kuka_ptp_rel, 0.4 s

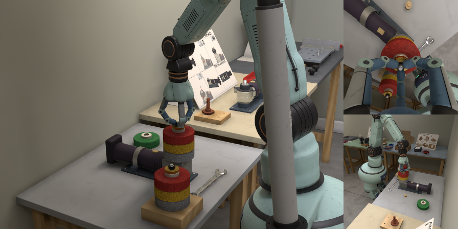R joints 16 4 126 4 42 151, 335 -99 188, 1 0 -100, -99 -17 -1, 12, tips 0 -14 131, 12 7 131, -12 7 132. Torso joints 267. Base. Camera -313 1078 747, 46 -81 -36, -87 -49 -2

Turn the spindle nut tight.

PTP_REL {A1 0.27, A2 0.04, A3 0.00, A4 0.67, A5 0.00, A6 12.03}
GRIP(0.0)
